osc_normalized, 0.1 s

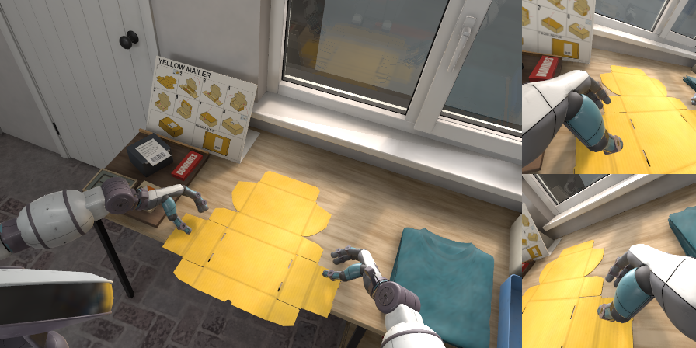R 762 -282 802, -4 80 -59, 98 -7 -17, 51, tips 21 22 153, 30 94 154, 5 93 155. L 712 170 823, -1 -73 -68, -100 -5 6, 78, tips 21 -9 153, 30 -107 155, 5 -107 154. Base. Camera 101 -324 1895, 61 27 -75, 43 -90 3

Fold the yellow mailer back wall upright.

[0.017, 0.003, 0.007, 0.036, 0.080, -0.045, 0.13, 0.000, 0.000, 0.000, 0.000, 0.000, 0.000, 0.000, 0.000, 0.000, -0.040, -0.109, 0.003, 0.116, -0.061, -0.111, -0.31, 0.000, 0.000, 0.000, 0.000, 0.000, 0.000, 0.006, -0.005, -0.002, 0.000, 0.000, 0.000]
